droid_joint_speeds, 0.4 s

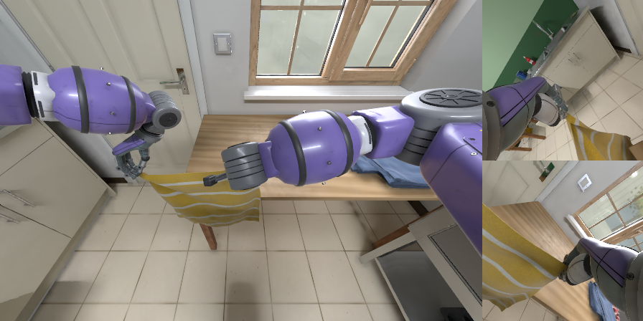R joints 109 23 -104 121 37 -101 95, 462 -44 994, 16 -28 -95, 99 1 16, 0, tips 13 47 123, 23 50 126, 2 47 126, -13 47 122. L joints 125 37 -126 92 85 -105 136, 464 311 993, -26 9 -96, 1 -100 -10, 0, tips 14 -48 121, 20 -58 125, 4 -50 123, -12 -51 121. Torso joints 476. Base. Head 0 46. Camera 144 0 1367, 70 0 -72, 0 -100 0

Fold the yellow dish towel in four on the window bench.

[-0.04, -0.01, -0.01, -0.28, -0.09, 0.22, -0.17, 0.99, 0.000, 0.000, 0.000, 0.000, 0.000, 0.000, 0.000, 0.000, 0.000, 0.000, 0.000, 0.000, -0.14, -0.18, 0.04, -0.45, -0.04, 0.06, -0.23, 1.00, 0.000, 0.000, 0.000, 0.000, 0.000, 0.000, 0.000, 0.000, 0.000, 0.000, 0.000, 0.000, 0.000, 0.000, 0.000, 0.000, 0.00, 0.00]
